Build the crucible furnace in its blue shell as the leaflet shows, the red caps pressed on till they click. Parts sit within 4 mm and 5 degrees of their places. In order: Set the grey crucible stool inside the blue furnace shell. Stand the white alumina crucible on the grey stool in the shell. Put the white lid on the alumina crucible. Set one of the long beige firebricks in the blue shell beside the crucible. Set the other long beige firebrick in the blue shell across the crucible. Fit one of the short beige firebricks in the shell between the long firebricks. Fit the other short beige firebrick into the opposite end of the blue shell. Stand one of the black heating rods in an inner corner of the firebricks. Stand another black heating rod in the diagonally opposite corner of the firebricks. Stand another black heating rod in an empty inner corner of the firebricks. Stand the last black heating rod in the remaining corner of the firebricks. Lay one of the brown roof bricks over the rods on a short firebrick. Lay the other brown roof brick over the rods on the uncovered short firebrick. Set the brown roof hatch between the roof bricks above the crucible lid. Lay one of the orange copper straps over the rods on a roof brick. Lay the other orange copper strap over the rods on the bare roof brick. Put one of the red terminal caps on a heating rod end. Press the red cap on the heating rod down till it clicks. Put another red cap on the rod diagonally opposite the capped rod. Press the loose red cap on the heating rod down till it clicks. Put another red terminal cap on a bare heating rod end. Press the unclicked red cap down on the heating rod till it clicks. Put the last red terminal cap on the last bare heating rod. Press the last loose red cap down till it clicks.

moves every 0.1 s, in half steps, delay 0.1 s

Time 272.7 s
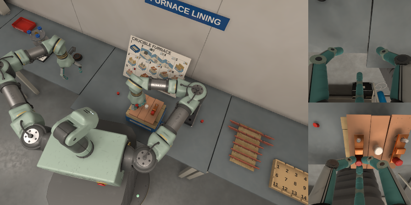C563 R492748367500600500558499418015t500482646i512506647m487507647e560686352 L386752425500600500599500511090t500554647i546473647m454473647e342682371

Rt500515493i483491489m518489488
hold
Rm517488488
R501496497
R501490497
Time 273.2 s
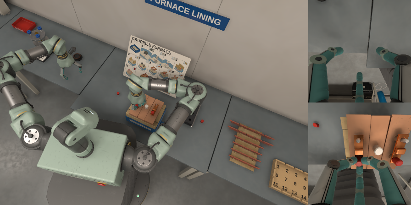C563 R492748367500600500558499418012t500485646i511506646m488507646e560686352 L386752425500600500599500511090t500554647i546473647m454473647e342682371

R501482497
hold
hold
R501492497
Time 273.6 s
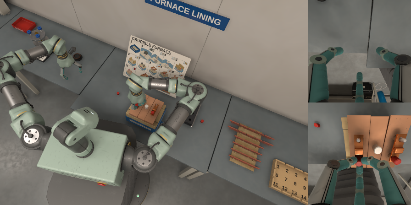C563 R492746367500600500558500418012t500485646i511506646m488507646e560685352 L386752425500600500599500511090t500554647i546473647m454473647e342682371

Rt500516491i481490487m519486486
Rt500518490i479488485m521485484
Rt500520489i477487483m524483482
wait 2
R500506500t500510495i488493493m513491492
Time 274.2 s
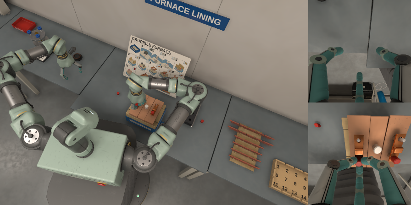C563 R492746367500600499558500418011t500485646i511506645m488507646e560685352 L386752425500600500599500511090t500554647i546473647m454473647e342682371

R498514501t500500499i500500501m501500500
R498516501t500499500i501501500m499501500
R498506501t500498500i502501500m498501500
R498482501t500497500i503502499m497501499
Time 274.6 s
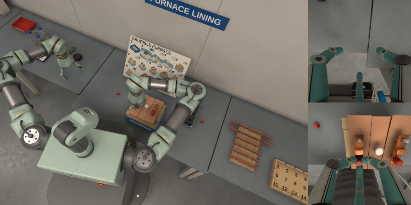C563 R492748368500600499558499418016t500483646i512507646m486508647e560686352 L386752425500600500599500511090t500554647i546473647m454473647e342682371

R494464505500502500500t500494500i507504500m493503500
R474456530500508500500i507504500m494503500
R450462557500518500500
R429476583500526500500
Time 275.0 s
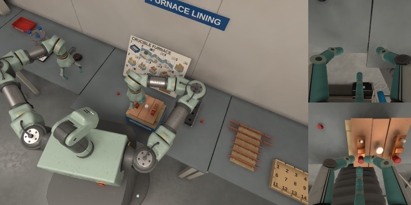C563 R490743370500600500556500417028t500477646i518511646m481511646e559684353 L386752425500600500599500511090t500554647i546473647m454473647e342682371

R417486595500534500500
R412494599500538500500
R412502599503542501500
R415516596503544501500
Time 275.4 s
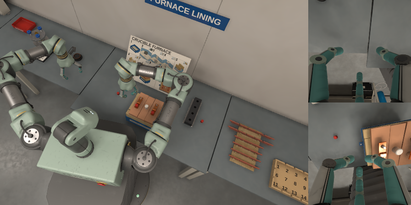C563 R477741386500600499540499408031t500477646i520511646m480511647e545682361 L386752425500600500599500511090t500554647i546473647m454473647e342682371

R420534592503546501500
R427560584500546500500
R436582575502546499500
R451602559502546499500
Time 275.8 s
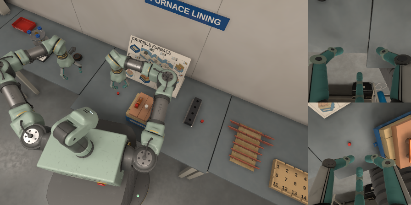C563 R464747401500600499516499401031t500477646i520511646m480511647e528686368 L386752425500600500599500511090t500554647i546473647m454473647e342682371

R463614542503544501500
R477620526503538501500
R485616516503532501500
R493598508503524501500
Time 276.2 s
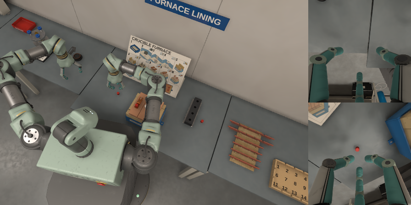C563 R458766408500600499493499400031t500477646i520511646m480511647e517698370 L386752425500600500599500511090t500554647i546473647m454473647e342682371

R496574502501518502500
R499544498
hold
hold
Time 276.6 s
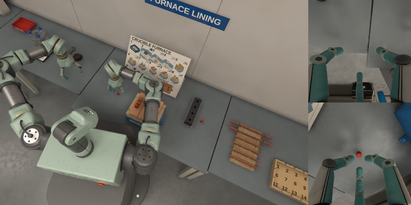C563 R457778409500600499483499401031t500477646i520511646m480511647e514708369 L386752425500600500599500511090t500554647i546473647m454473647e342682371

R503498496502500499500
hold
hold
hold
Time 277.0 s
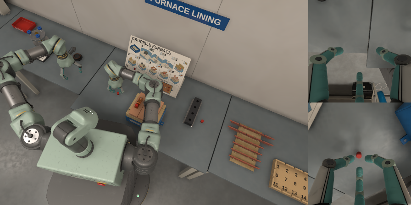C563 R457778409500600500483500402031t500477646i520511646m480511647e514708369 L386752425500600500599500511090t500554647i546473647m454473647e342682371

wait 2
R499512498
R500526500
R497540499
R499544498
R499540498
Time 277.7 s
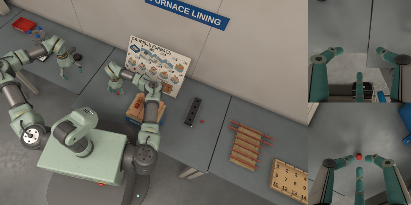C563 R457781409500600500483500402031t500477646i520511646m480511647e514711369 L386752425500600500599500511090t500554647i546473647m454473647e342682371

R501532497
hold
hold
hold
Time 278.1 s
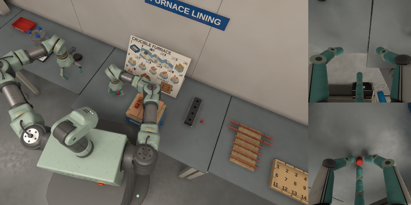C563 R456787409500600500483500401031t500477646i520511646m480511647e512714368 L386752425500600500599500511090t500554647i546473647m454473647e342682371

hold
R501498497t500503500i497499500m504498500
Ri497498500
Rt500504501i497498501m504498500
Rt500504501i497498501m505498500
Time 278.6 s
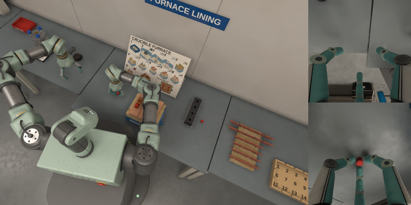C563 R456788409500600500483500401025t500479646i518510646m483510647e512715368 L386752425500600500599500511090t500554647i546473647m454473647e342682371

Rt500504500i496498500m504498500
Rt500505500i495497500m504498500
Rt500505500i495497500m504497500
Rt500505500i495497500m505497500
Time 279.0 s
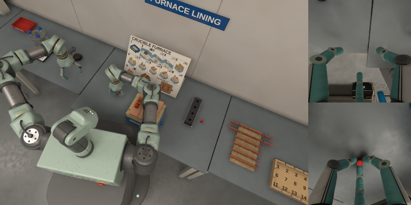C563 R456788409500600500483500401016t500484647i514508647m487508647e512715368 L386752425500600500599500511090t500554647i546473647m454473647e342682371

Rt500504497i494496496m506496496
Rt500512493i484491489m516491489
Rt500519488i475486481m524486481
Rt500521488i475486482m525486482
Ri476487483
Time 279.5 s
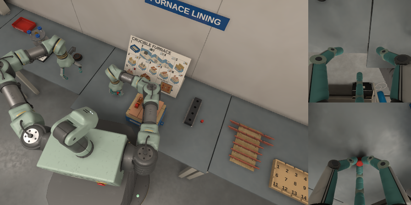C563 R456788409500600500483500401012t500486646i512506646m488507646e512715368 L386752425500600500599500511090t500554647i546473647m454473647e342682371

hold
R503494496
R503478496t500519489e498498501
R503456496
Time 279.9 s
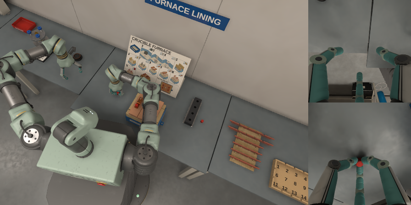C563 R456788409500600500483500401011t500486646i512506645m489507646e512715368 L386752425500600500599500511090t500554647i546473647m454473647e342682371

R505424496500502500500
R508398494500506500500
R516378488500508500500
R524368482500508500500
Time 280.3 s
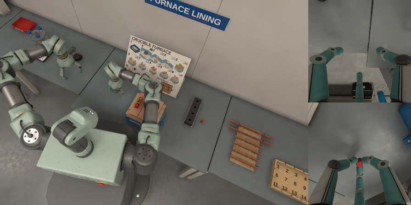C563 R457779409500600500482500402011t500486646i512506645m489507646e514710369 L386752425500600500599500511090t500554647i546473647m454473647e342682371

R540366472500510500500i476488484m524484483
R552370464498510501500
R569382454498512501500
R584398444498512501500
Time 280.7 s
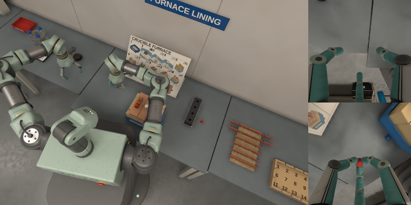C563 R462758406500600500477500403011t500486646i512506645m488507646e522696369 L386752425500600500599500511090t500554647i546473647m454473647e342682371

R597418434499512498500
R607436427499512498500
R614454423499512498500
R618468422498512501500e619494439
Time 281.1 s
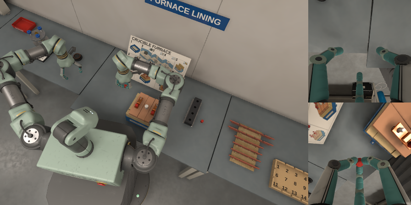C563 R476744397500600500470500405011t500486646i511507645m488506646e539687364 L386752425500600500599500511090t500554647i546473647m454473647e342682371

R620478418498512501500e619500430
R620484418500512500500e616504423
R620486418499512498500e611500416
R616488423499510498500
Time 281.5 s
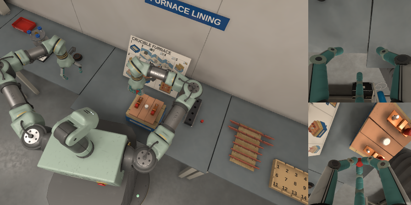C563 R494740384499600500464500407011t500486646i511507645m488506646e558686353 L386752425500600500599500511090t500554647i546473647m454473647e342683371

R603494429497508499500
R589498440498506501500
R568502452500504500500
R550504465500504500500m525485481
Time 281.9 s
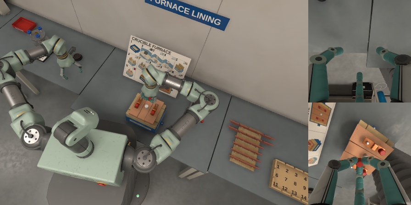C563 R511739373500600500459500409011t500486646i511507645m488506646e573686340 L386752425500600500599500511090t500554647i546473647m454473647e342682371

R529504477
R516502488
hold
hold
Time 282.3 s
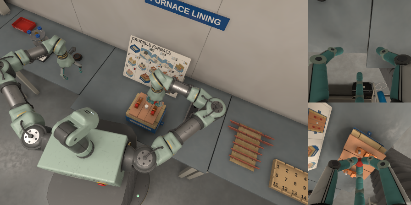C563 R518740368499600500458500409011t500486646i511507645m488506646e579687333 L386752425500600500599500511090t500554647i546473647m454473647e342682371

hold
R499498498
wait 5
R505506497503500496500
R510514497505500496500
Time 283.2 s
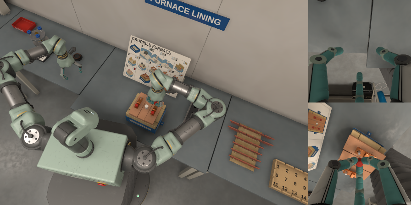C563 R518740368500600500458500409011t500486646i511507645m488506646e579687333 L386752425500600500599500511090t500554647i546473647m454473647e342682371

R514522498506500495500
R513524500506500495500
R511522499
R506522499
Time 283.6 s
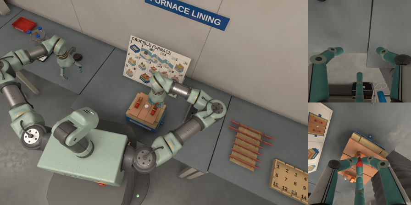C563 R520743369503600503458504409011t500486646i511507645m488506646e579688332 L386752425500600500599500511090t500554647i546473647m454473647e342682371

R504522498502500499500t499520488i477488485
R501522497502500499500
R499516498
hold
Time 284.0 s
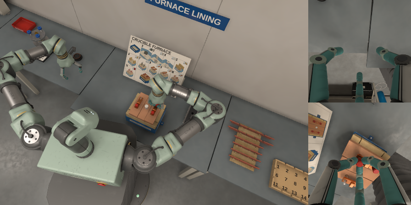C563 R521747369503600504458505409011t500486646i512507646m488507646e580690332 L386752425500600500599500511090t500554647i546473647m454473647e342682371

R499502498
hold
hold
R501498497t500510495i488494493m513492492
Rt500499500i499500500m501500500
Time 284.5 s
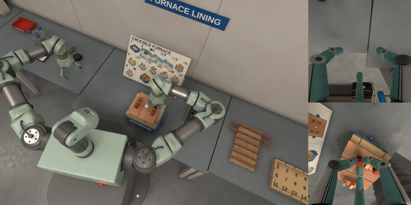C563 R521748369503600504458505409011t500486646i512507646m488507646e580691332 L386752425500600500599500511090t500554647i546473647m454473647e342682371

Rt500498500i501501500m499501500
Rt500498500i502501500m498501500
Rt500497500i503502500m497501500
Rt500494500i506504500m494503500
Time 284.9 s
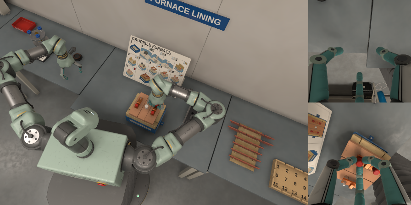C563 R521748369503600504458505409017t500483646i514508646m486508646e580691332 L386752425500600500599500511090t500554647i546473647m454473647e342682371

Rt500494500i506503500m494503500
Rm496503500
hold
hold
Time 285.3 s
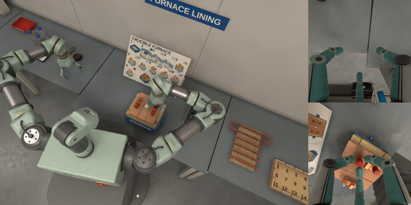C563 R521748369503600504458505409030t500477646i520511646m480512646e580691332 L386752425500600500599500511090t500554647i546473647m454473647e342682371

R501494497
R501484497
R499474498498500501500
R500468500494500505500
R498470501493500508500
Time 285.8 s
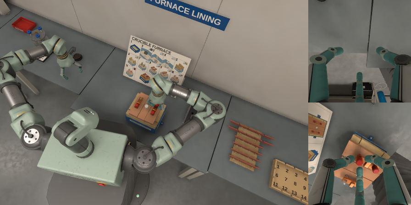C563 R521746369503600504458505410030t500477646i520511646m480512646e580690332 L386752425500600500599500511090t500554647i546473647m454473647e342682371

R500478500
hold
R501494497498500501500
hold
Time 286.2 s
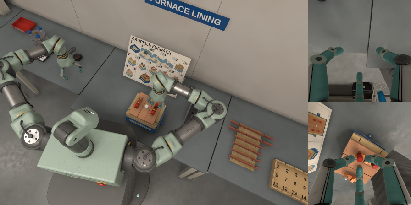C563 R520743369500600501458500409030t500477646i520511646m480512646e580689331 L386752425500600500599500511090t500554647i546473647m454473647e342682371

hold
Rt500503500i497499500m503498500
Rm504498500
Rt500504500m504498500
Rt500504501i497498501m504497500
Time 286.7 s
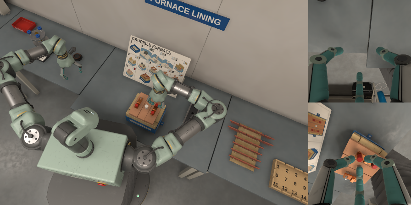C563 R521743369500600500458500409026t500479646i518511646m482511646e580689331 L386752425500600500599500511090t500554647i546473647m454473647e342682371

Ri497498501m504497500
Rt500504500i497498500m504497500
Rt500505500i495497500m504498500
Rt500505500i495497500m504498500
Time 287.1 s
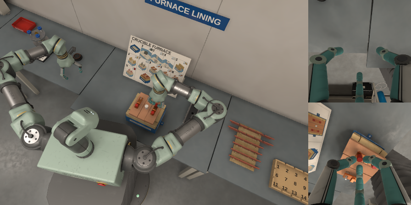C563 R521743369500600500458500409017t500483647i515509647m486508647e580689331 L386752425500600500599500511090t500554647i546473647m454473647e342682371

Rt500505500m504498500
Rt500505500i495497500m505498500
Rt500505500i495497500m505497500
Rt500505500i495497500m505497500
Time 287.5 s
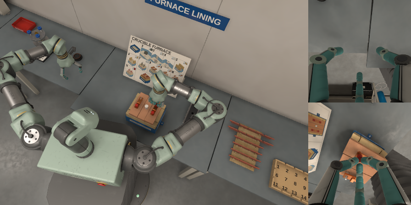C563 R521743369500600500458500409006t500490647i510506647m491505647e580689331 L386752425500600500599500511090t500554647i546473647m454473647e342682371

Rm503498499
R501502497t500507497i491495495m508495495
R501506497t500505497i493496496m506496496
R501514497m506496497
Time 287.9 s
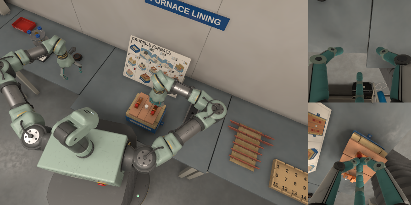C563 R521743369500600500458500409000t500493647i507504648m494504647e580689331 L386752425500600500599500511090t500554647i546473647m454473647e342682371

R500518496
R502522495t500505498
R502528495
R505532496
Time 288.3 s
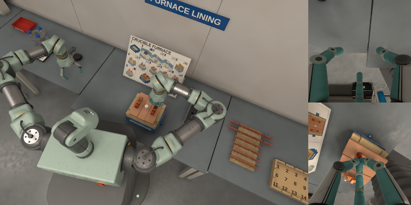C563 R520744369500600500458500409000t500492647i506503647m494503647e580690331 L386752425500600500599500511090t500554647i546473647m454473647e342682371

R505534497t500508496i491496496m509496496
R507534497
hold
hold
